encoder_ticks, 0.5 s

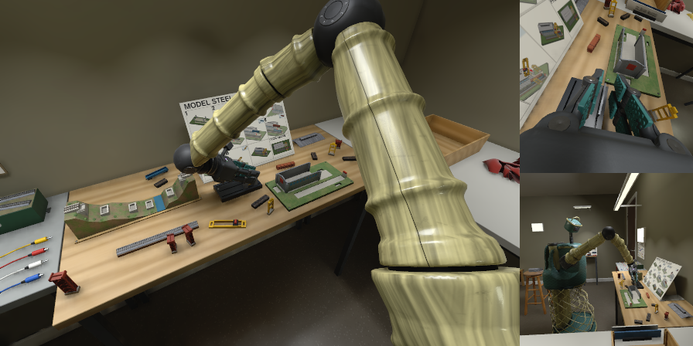R joints 124 16 36 105 91 95 153, 739 -244 71, 10 -82 -56, -99 -12 0, 21. Torso joints 533. Base. Head -22 38. Camera 131 -33 574, 73 -30 -61, -38 -93 0
3462,2231,2458,3238,3082,3127,3794,21,533,0,0,2048,1797,2476

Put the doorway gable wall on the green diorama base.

3461,2232,2457,3239,3081,3126,3795,0,532,0,0,2048,1797,2476
